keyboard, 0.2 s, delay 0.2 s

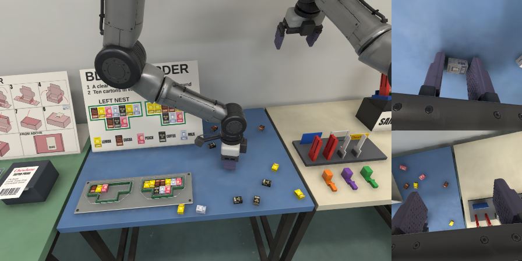R 302 252 743, -2 93 37, 100 0 6, 94. L 82 559 518, 0 100 0, 20 0 98, 34. Base. Camera 576, -4 63 78, 100 6 0

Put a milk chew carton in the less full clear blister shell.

L> r2 x13
